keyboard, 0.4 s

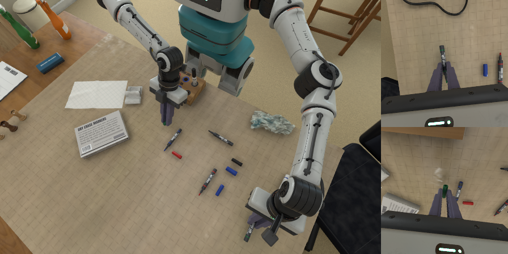R -137 674 353, -19 94 -28, 79 -2 -61, 13. L 151 684 1, -16 97 -18, -86 -5 51, 12. Camera 1598, -6 90 43, 100 7 0

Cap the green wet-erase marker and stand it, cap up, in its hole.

R> d6 r86 w18 k27 e15 j7 x13 L> a48 r18 w97 i21 q24 j4 x12
